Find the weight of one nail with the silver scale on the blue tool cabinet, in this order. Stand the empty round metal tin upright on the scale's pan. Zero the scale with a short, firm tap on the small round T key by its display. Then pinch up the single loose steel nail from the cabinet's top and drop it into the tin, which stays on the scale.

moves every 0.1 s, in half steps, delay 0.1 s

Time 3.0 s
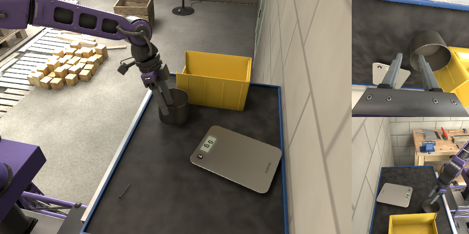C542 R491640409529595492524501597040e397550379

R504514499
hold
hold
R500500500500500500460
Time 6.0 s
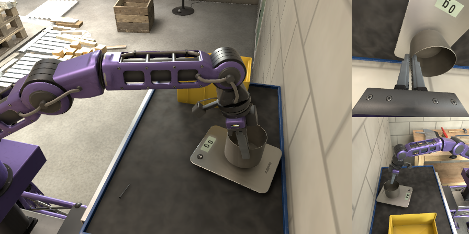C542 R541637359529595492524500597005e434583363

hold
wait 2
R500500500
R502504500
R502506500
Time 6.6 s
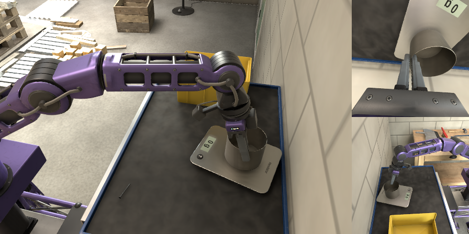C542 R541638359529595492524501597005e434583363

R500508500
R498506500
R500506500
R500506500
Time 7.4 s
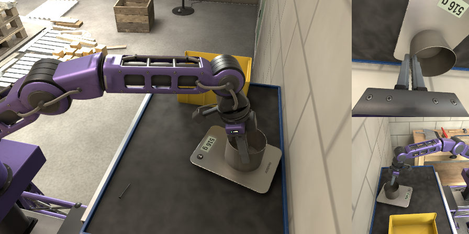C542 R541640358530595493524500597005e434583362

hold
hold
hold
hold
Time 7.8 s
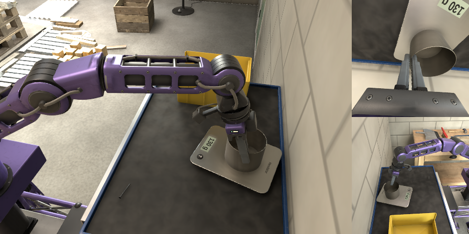C542 R541640358529595492524500597005e434583362

R500500500500500500522
hold
hold
hold
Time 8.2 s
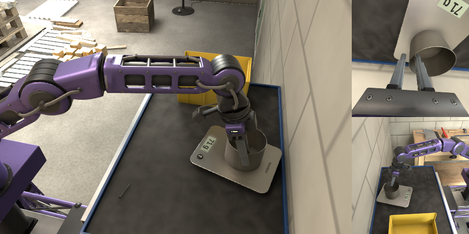C542 R541640358529595492524500597027e434583362

hold
hold
R496488503
R490472503
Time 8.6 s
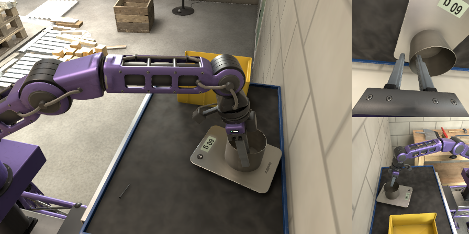C542 R541640358529595492524500597027e434583362

R481450507501494504500
R469440512501486508500
R449458524500478514500
R430488532501472518473
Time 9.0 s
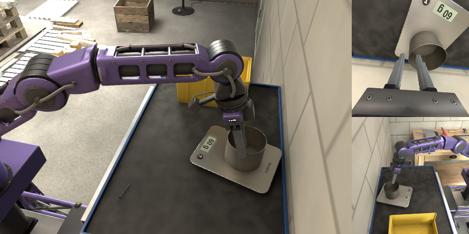C542 R537631360527596494519501598027e432579363

R425510539501470520500
R425522539501470520500
R434540536501470520500
R445556528501470518500
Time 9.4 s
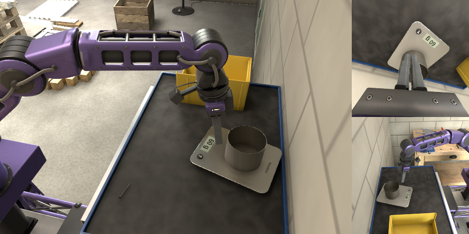C542 R522631367515599498498502600000e424569363

R468570515501472518500
R487570506500474516500
R498558500500484512500
R498536500
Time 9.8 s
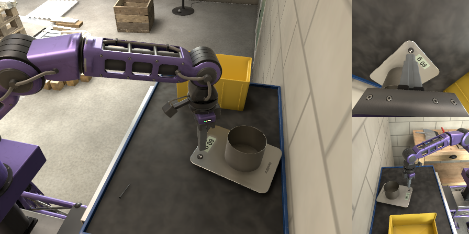C542 R514645371502600500477500597000e426571362

R500516500
R500506498
hold
R500500500
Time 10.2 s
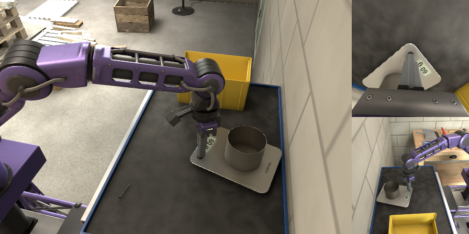C542 R514650371500600500475500597000e427573362

hold
R500504500
R500508500
R500510500
R500510500
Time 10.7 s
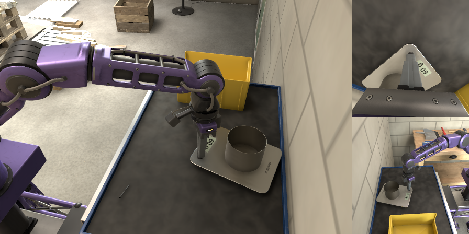C542 R514650371500600500475500597000e427573362

R500508500
R500510500
R500512500
R500500500
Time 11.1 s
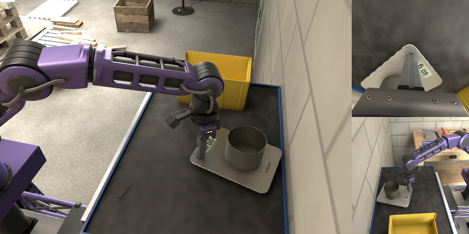C542 R514652371500600500475500597000e427573362

hold
hold
hold
hold
hold
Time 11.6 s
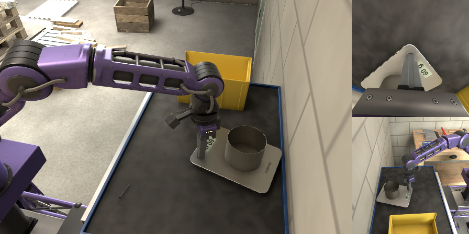C542 R514652371500600500475500597000e427573362

R500500500
R500490500
R500478500
R500480500
R500492500
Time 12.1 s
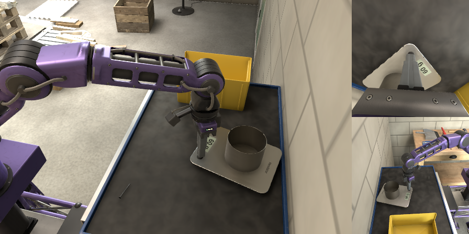C542 R514649371500600500475500597000e427572362

hold
hold
R493490497500494500500
R482480490500488500500
R459474480500478500500
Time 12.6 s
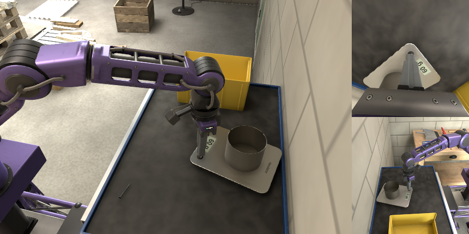C542 R513648371500600500473500596000e427572362

R437478473500470500518
R422486467500466500500
R418496463500466500500
R418502461500464500500
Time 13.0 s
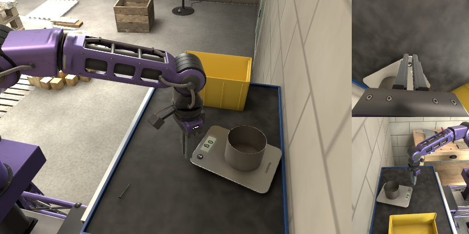C542 R501643365500600500455500589016e416561358

R418502463500464500500
R418502463500464502500
R416502462500464502500
R416502464500464500500
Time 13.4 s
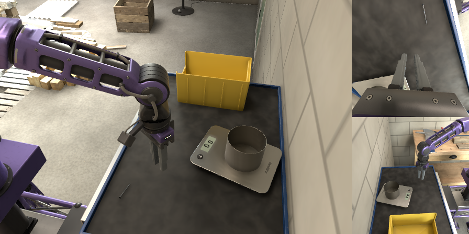C542 R484644357501600500433501574018e400551354

R420506465500464500500
R433522469500466502500
R448540475500468502500
R470542486500476500500
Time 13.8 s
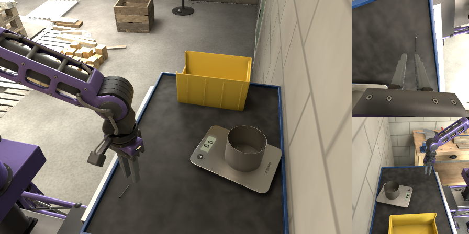C542 R467646349501600500416501554018e387545353

R489534495500488500500
R500520500
hold
hold
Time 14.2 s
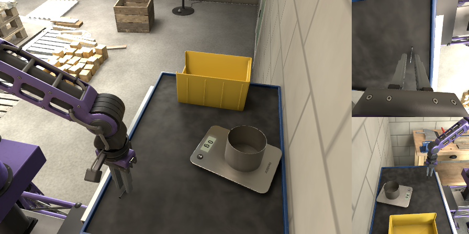C542 R463653348501600500410500544018e387545352

hold
hold
R500504502
R498510502
R498510502
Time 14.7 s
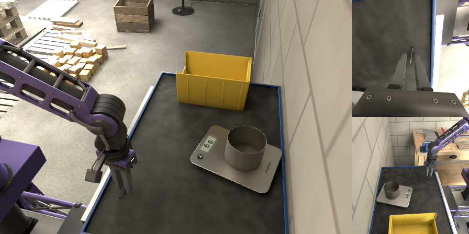C542 R463654348500600500410500544018e387545352

R498508502
R498506502
R498506500
R500506500
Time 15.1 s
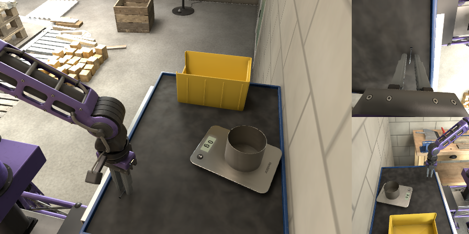C542 R463656348500600500410500544018e388545352

R500508500
R500508500
R500500500
hold
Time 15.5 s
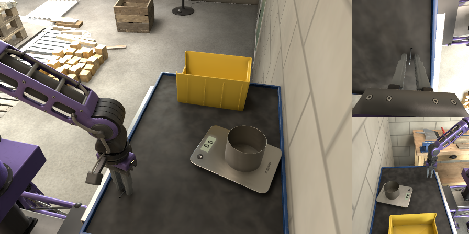C542 R463656348500600500410500544018e389545352

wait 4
R500500500500500500482
hold
hold
hold
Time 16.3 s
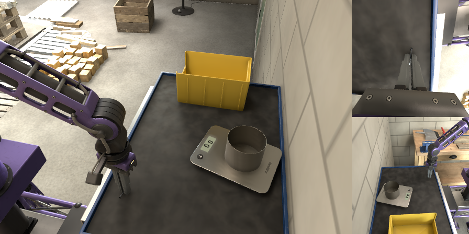C542 R463656348500600500410500544002e388545352

hold
hold
R502486500500498498500
R506468501
R523452507499496494500
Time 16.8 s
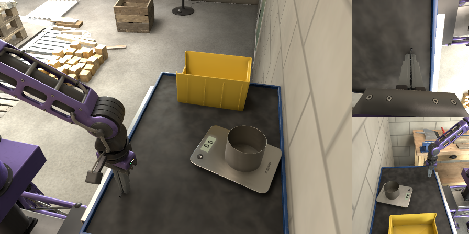C542 R463654348501600500410501543001e388545352

R546446514499494492500
R574446522499494490500
R593450527498494488500
R601452528498494488500
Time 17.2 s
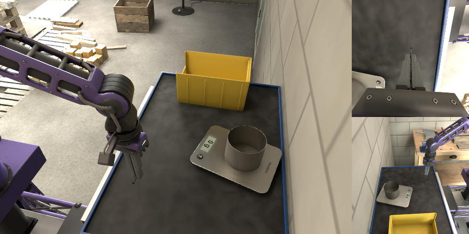C542 R475643352507600500409507540001e388545353

R599452528500494488500
R599454528500494488500
R601454528498492488500
R603458530498492488500
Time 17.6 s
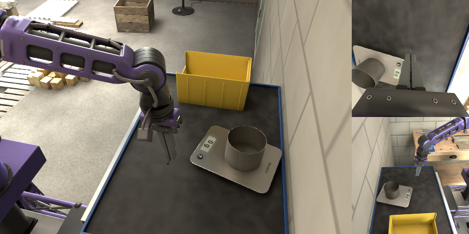C542 R497633358516599500408515535001e399550353

R603466530500494488500
R608476531500494486500
R610484531498494486500
R607498529498494486500
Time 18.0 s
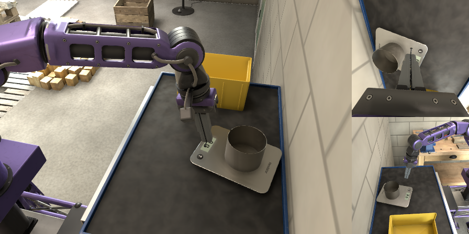C542 R519626365524597500408523531001e414560355

R603514528500494488500
R583540518501496492500
R560564511499498496500
R543574504
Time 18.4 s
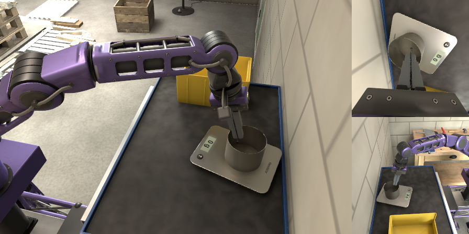C542 R538632370530596501408528527001e431578360

R533578501
R522562499
R514540500
R506518501500500498500
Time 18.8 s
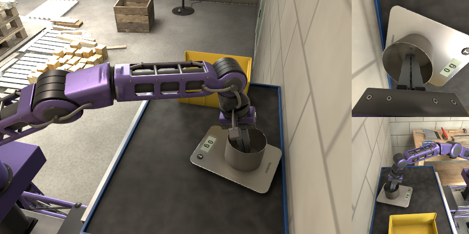C542 R544646371530595501408529527001e437588361

R502506500
hold
hold
R500500500500500500513
